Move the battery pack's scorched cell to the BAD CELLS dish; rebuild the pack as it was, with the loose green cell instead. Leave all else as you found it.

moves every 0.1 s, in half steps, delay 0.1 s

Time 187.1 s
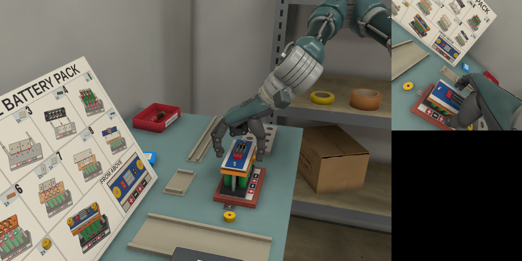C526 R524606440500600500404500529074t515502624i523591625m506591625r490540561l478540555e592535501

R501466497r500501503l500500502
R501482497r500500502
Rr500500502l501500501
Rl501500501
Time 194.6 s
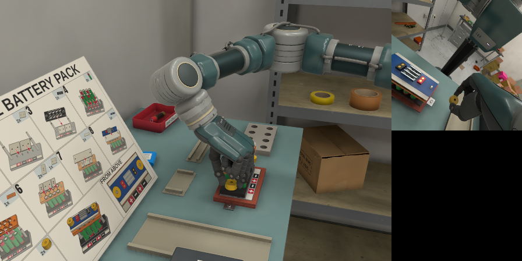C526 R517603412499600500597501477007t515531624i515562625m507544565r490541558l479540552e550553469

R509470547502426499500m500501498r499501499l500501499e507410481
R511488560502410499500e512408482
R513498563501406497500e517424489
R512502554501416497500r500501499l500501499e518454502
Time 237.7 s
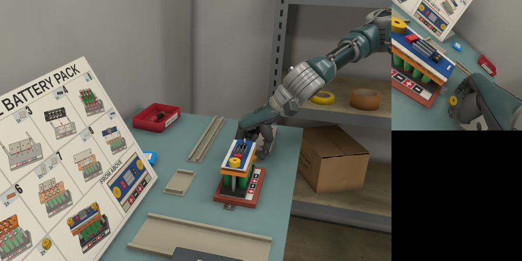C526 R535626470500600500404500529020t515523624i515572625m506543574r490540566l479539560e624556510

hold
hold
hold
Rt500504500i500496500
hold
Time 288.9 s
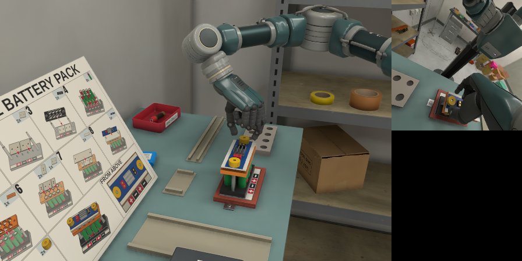C526 R528602453500600499592500461020t515523624i516572625m506543574r490541566l478539560e575550495

R503496501502382499500e471424452
R502498499502398499500e483442463
R502500499502420499500
R500498500500452500500
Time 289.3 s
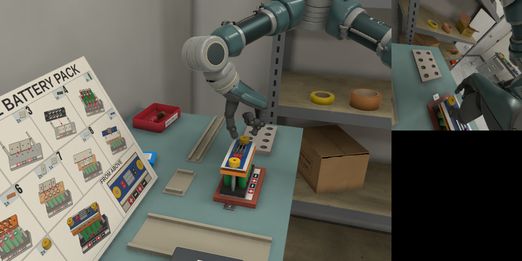C526 R528602454500600500592500539020t515523624i516572625m506543574r490541566l478539560e569535486

R502500499500478500500
R501498497
hold
hold
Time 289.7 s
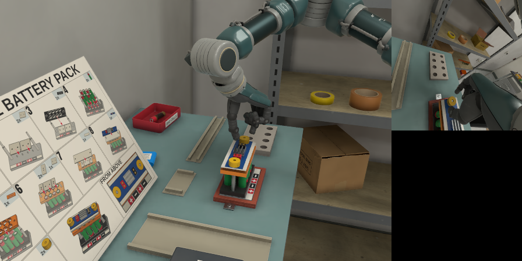C526 R528602454500600500581500558020t515523624i516572625m506543574r490541566l478539560e569534485

hold
R501508497e498500497
R501516497t500504500i500495500
R502514499
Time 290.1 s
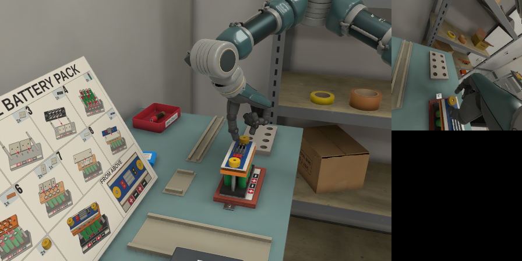C526 R528604454500600500581500558019t515523624i516571625m506543574r490541566l478539560e568534485

R502506499i500495500
Rt500503500i500495500
R501500497501504502500i500495500
R501498497501518502500t500503501i500495500
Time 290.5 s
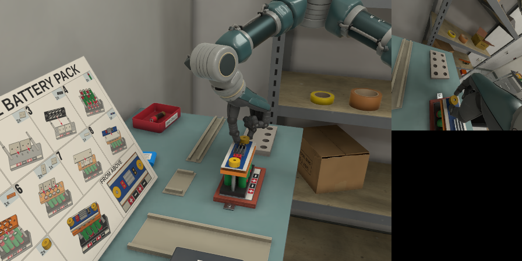C526 R528605454500600500582500558012t516527624i516565626m506543574r490541566l478539560e568534485

R501498497500536500500t499503500i499500499
R501500497500558500500t499504500e501508504
R502500496500574500500t500505500
R502500496500584500500t501500500i500499500e513510516
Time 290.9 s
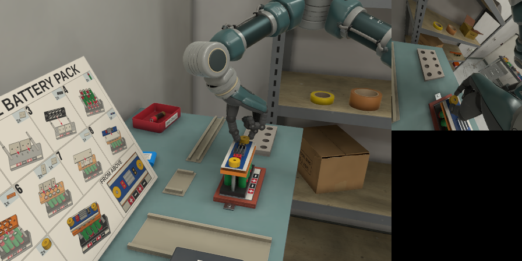C526 R528605454500600500595500531009t515530624i515566625m506543574r490541566l478539560e568535485

R503500498500582500500t501505498i501492498m500500499l500500499
R502500499500570500500t501512496i502487497m500500497r500500497l501500497
R502498499500552500500t502517495i503484495e517504515
R501498497500528500500m500500497r500500497l501501497
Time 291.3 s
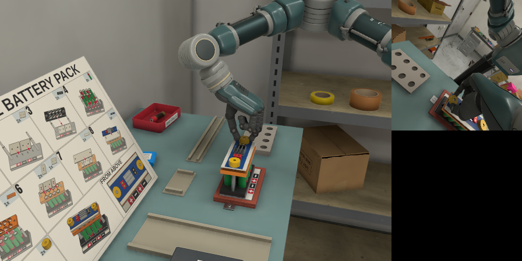C526 R528605454500600500598500479007t514531624i515563625m506543572r490541564l479539558e571537489

Ri502485495m500500497r500500497l501500498
Rt503516495m500500497l500500498
Rm500500497r500500497l500500498
hold
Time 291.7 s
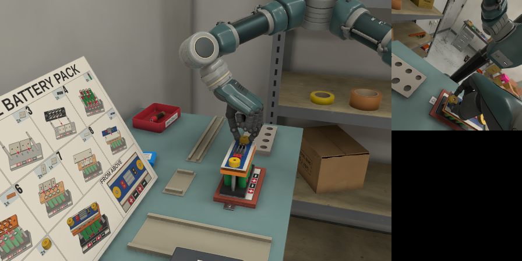C526 R528605454501600500596499471007t515532624i515563625m506544568r491540561l479540555e573537490

R501498497501508502500m500500497r499501497l500501498
R501498497501526502500
R503498498501548502500m500500497l500501498
R503500498498568501500e538504528
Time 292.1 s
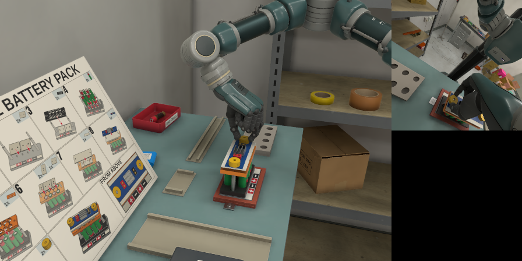C526 R528605454500600501590500455007t515532624i515563625m507544565r490541557l478541552e575538492

R502500496498580501500m500501498r500501499l500501499
R501500497500586500500e555522540
R502500496500576500500
R502500496500560500500r500501499
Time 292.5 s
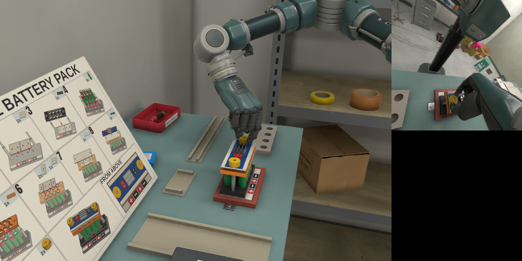C526 R528605454500600500552500415007t515532624i515563625m507545563r490542557l478542551e586540499

R502498496500540500500
hold
R501500497
hold
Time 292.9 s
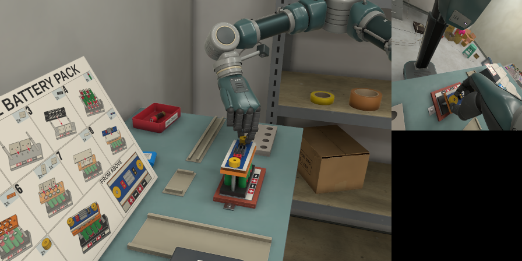C526 R528604454500600500536500407007t515532624i515563625m507545563r490543556l478542551e590541501

hold
R501500497501518502500
R502500496501540502500
R502500496501566502500
R502500496500584500500
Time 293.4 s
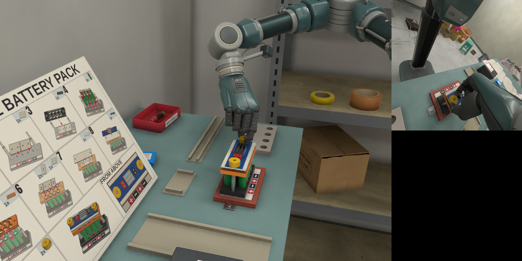C526 R528605454500600500525500403007t515531624i515563625m507545563r490543556l478542551e593541503

R502500496500592500500
R502500496501594502500
R502500496501596502500
R499500496499592503500t504517495e562506510
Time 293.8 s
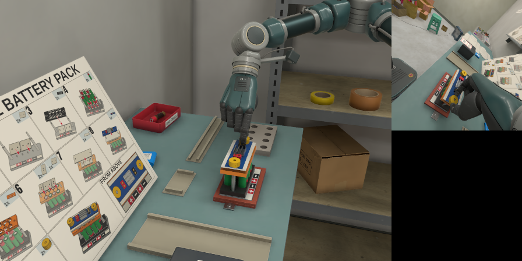C526 R528605454500600501465501406007t514531624i515563625m507545563r490543556l478542551e607542507

R499500496498576501500e543514507
R499500496500558500500
R499498496500532500500
R499498496501512502500
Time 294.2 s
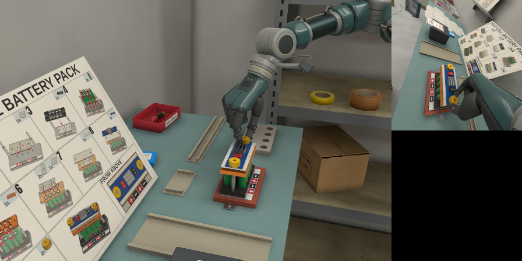C526 R528604454500600500420500440008t513531624i515562625m507545563r490543556l478542551e617543508

R501500497t506518494i502487496
hold
hold
R499500496502518499500e502514503
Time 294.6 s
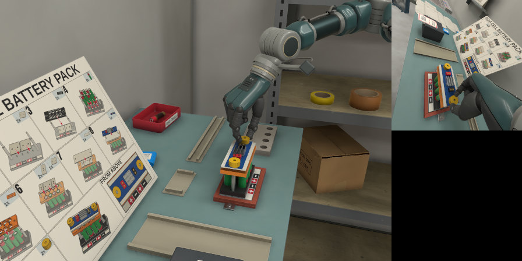C526 R528604454499600499418499442008t514531624i515562625m507545563r490543556l478542551e617543508

R499500496502538499500
R502500496502558499500e505516504
R502500496502572499500e495520503
R501500497500584500500
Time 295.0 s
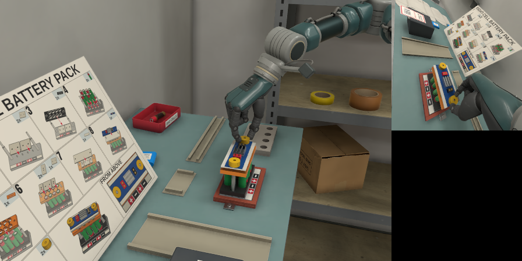C526 R528604454500600500408500462008t514531624i515562625m507545563r490543556l478542551e618545509

R499498496501588502500
R499498496501576502500
R498498497503560501500
R499498498503536501500
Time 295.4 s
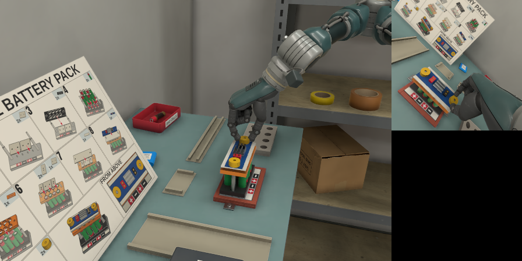C526 R528605454500600499402500521008t513531624i515563625m507545563r490543556l478542551e609544508

hold
hold
R501498497502518499500
R499498496502538499500t507518494
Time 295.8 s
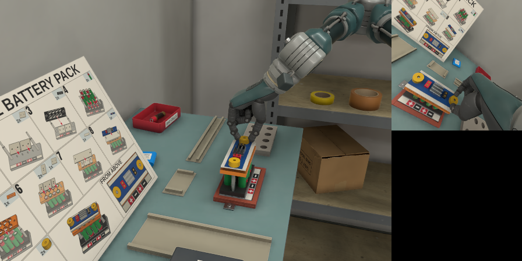C526 R528605454499600500405500532008t513531624i515563625m507545563r490543556l478542551e606543507

R498498497502562499500
R498498497502580499500e417472469
R498498497502588499500
R498498497503588501500
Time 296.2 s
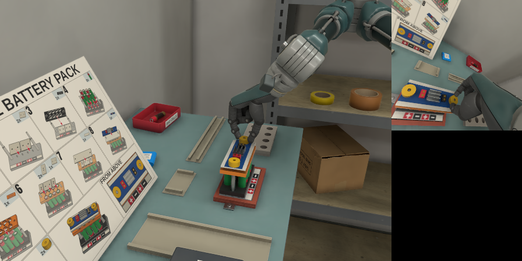C526 R528605454500600499424501565007t514531624i515563625m507545563r490543556l478542551e596540503

R501498497503574501500
R501496497502556499500e453492473
R501496497502530499500
R501498497502512499500
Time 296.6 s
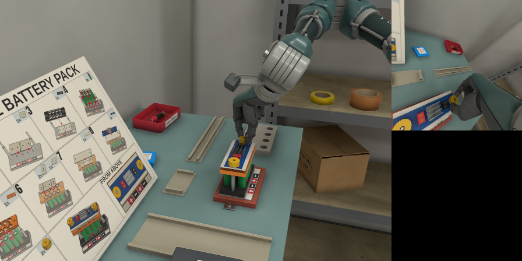C526 R528605454499600499465500594007t514532624i515563625m507545563r490543556l478542551e582538497

R501498497
hold
hold
R499498498502498499500t506515495i502487496
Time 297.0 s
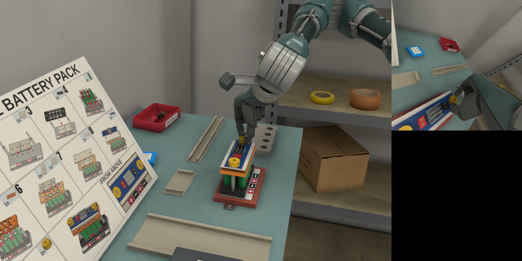C526 R528605454499600500470500595007t515532624i515563625m507545563r490543556l478542551e581537496

R499498498502494499500t503507498i501494498
R499496498t499500500i500501500
R499492498500494500500t500499500i500501500
R499486498500478500500t500499500i500501500
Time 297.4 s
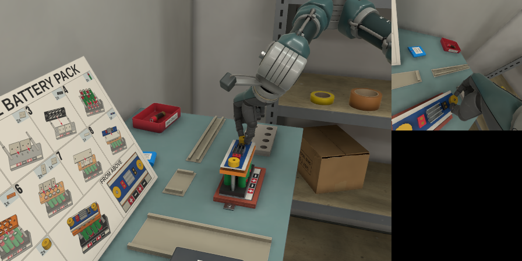C526 R528605454500600500467500595009t514531624i515564625m507545563r490543556l478542551e581538496

R501484497500452500500t501498500i500502500
R503490498501420497500t500495500i500504500m500500501r500500501l500500501
R503496498501396497500t500493500i500505500m500499506r500500503l501498503e604522549
R503500498500386500500i500504500m500498507r500499503l501497504
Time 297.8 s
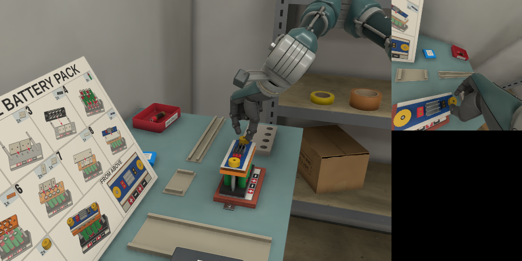C526 R527602454501600500433500574014t514527624i515568625m507544564r490543557l478542552e595539503

R503500498498386501500t501497500m500499507r500498506l500499504e622538539
R501500497500394500500i500501500m500500505r500498505l500500503
R501498497500404500500m500501504r500500504l500500503e578522516
R501500497498410501500r500500502
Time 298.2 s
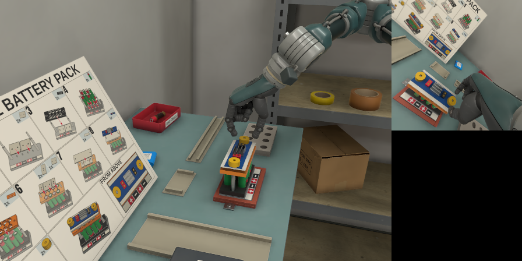C526 R528602454501600500401501515019t515523624i515571625m507543572r490540563l478540556e611544508

R501500497497414499500r500500502l500500502
R501500497497414499500
R501500497500414500500l501500501
R501500497500410500500r500500501e475532502
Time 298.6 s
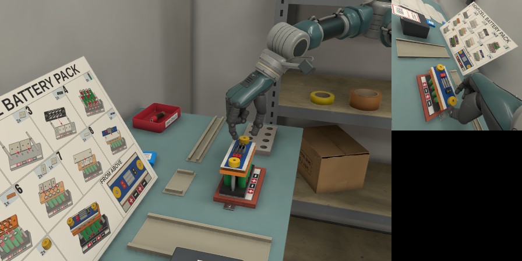C526 R528602454501600500410501456020t515523624i515571625m507544574r490541565l478540559e618548509

R501500497500408500500e457540500
R502500499499398498500
R502498499500388500500
R502498496498382501500
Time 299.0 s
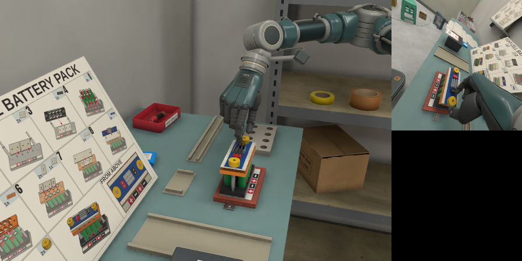C526 R528602454501600500455501411020t515523624i515571625m507544574r490541566l479540559e610554509

R501498494500380500500e403504473
R501498497500380500500
R501498497502380499500e399484456
R502500499502380499500
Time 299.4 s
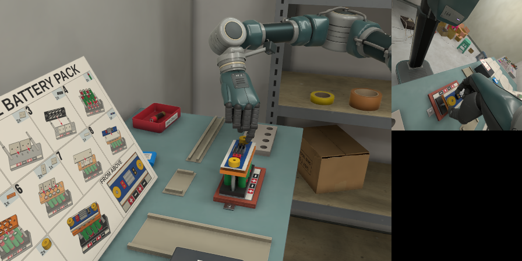C526 R528602454499600500535500406020t515523624i515571625m507544574r490541566l479540559e591555504

R502498499502380499500e417478452
R502500499503380498500e430452448
R501498497504380499500e444418444
R502496499503380501500e458408444
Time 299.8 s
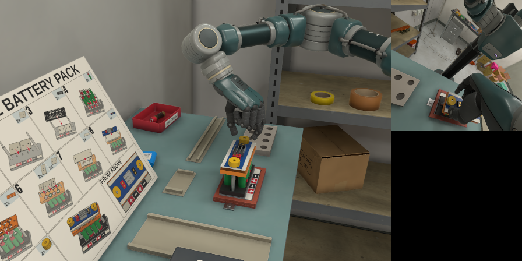C526 R528602454500600499593500463020t515523624i515571625m507544574r490541566l479540559e575550495

R503496501502382499500e475434459
R503498501502400499500e485454469
R501500497502422499500e494466480
R499498498500454500500
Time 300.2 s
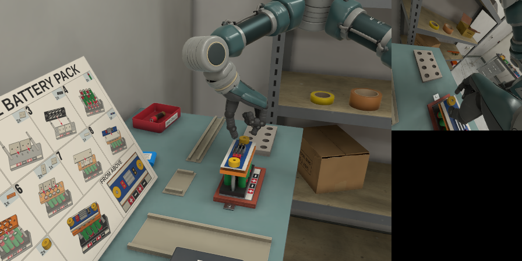C526 R528602454500600500592500540020t515523624i515571625m507544574r490541566l479540559e569536486

R501498497
hold
hold
hold
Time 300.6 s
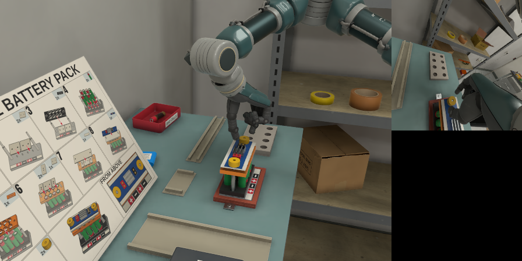C526 R528602454500600500582500558020t515523624i515571625m507544574r490541566l479540559e569533485

R501508497t500504500i500496500
R502516499
R502514499t500504500i500496500
Rt500503500i500496500
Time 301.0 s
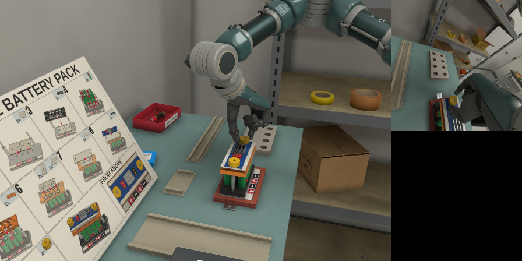C526 R528604454500600500582500558015t515526624i515568625m507544574r490541566l479540559e568534485

Rt500503500i500496500
R502500496501502502500t500503500i500496500
R501500497501516502500t500503500i500495500
R501500497500534500500t500503500i500501500e497504499
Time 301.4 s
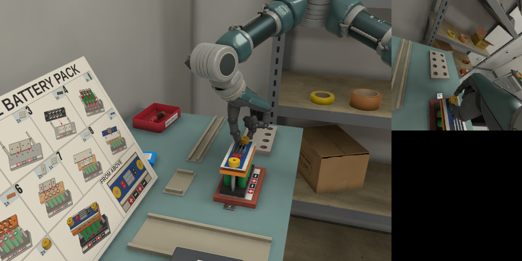C526 R528605454500600500582500557010t515529624i515564626m507544574r490541566l479540559e568534485

R501500497500558500500t500501500i500497499
R501500497500576500500t501508498i502490497m500500498r500500498l500500499e507508510
R502500499500584500500t501513496i502483495m500500497r500500497l500500497
R502498499500584500500t502515495i502482494m500500497e518510519
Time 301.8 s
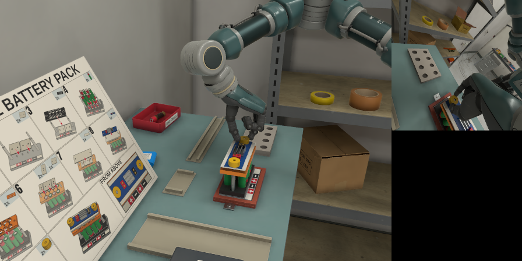C526 R528605454500600500599500517008t514531624i516563625m507544573r490541565l479540559e569535486

R502498496500570500500t505515495i502483494m500500497r500500497l501500497
R500498493499552503500t507516495i502484495m500500497r500500497
R499500491499528503500m500500497r500500497l501501498
Ri502485495m500500497r500500497l500500498
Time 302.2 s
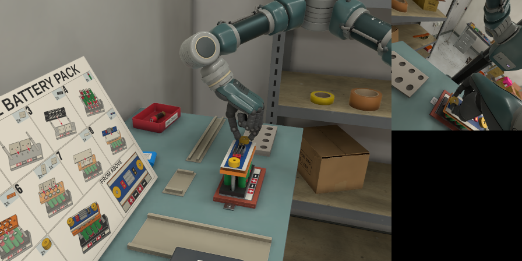C526 R528604454500600500596500472006t514532623i515561625m507544568r490540561l479540555e573537490

Rt504511497i502489496m500500497l500500498
R499506498t500504499i501494498m500500497r500501498l500501498
Rt500505499i501493498
R499506498500500500500t500503499i501494498m499500500r499501500l500501500
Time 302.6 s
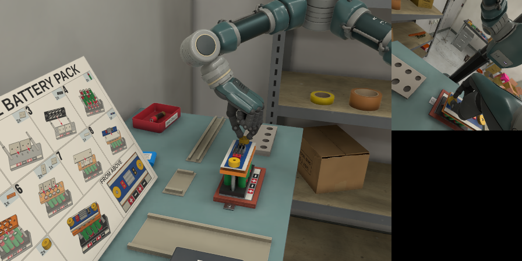C526 R528604454500600500596500471000t516537622i516558624m507544565r491541558l479541553e573537490

R499506498500502500500t499496501i500502500m499500504r500500502l501499503
R501506497500504500500t499488502i499510501r500499506l500499503
R501504497t499485502i499513501m500500507r500500505l501498504
R502498499501510502500t499483503i499514502r500500504e507496503
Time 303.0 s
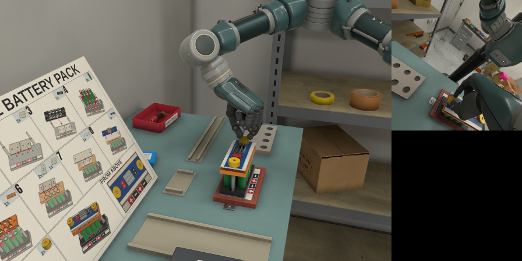C526 R528604454500600500595500468004t516535622i516563624m506544569r490540562l479540555e573537490

R502490499500528500500t499488501i499506500m500499504l500499503
R503484498500556500500t500497500m500500502r500500502e532492520
R503492498501582502500t500501500i500499500e548510536
R503498498501598502500t500502500l500500501e565524548
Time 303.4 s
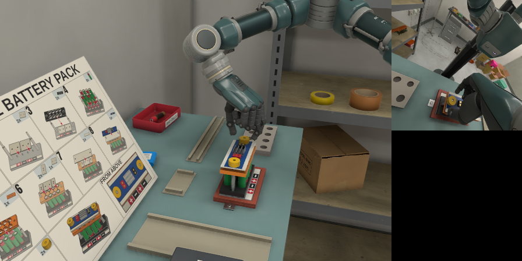C526 R528602454500600500578500437022t515521624i515572625m506543574r490541566l479539559e579537494

R503500498501604502500
R502500496498604501500
R501500494499604503500
R501500497501604502500
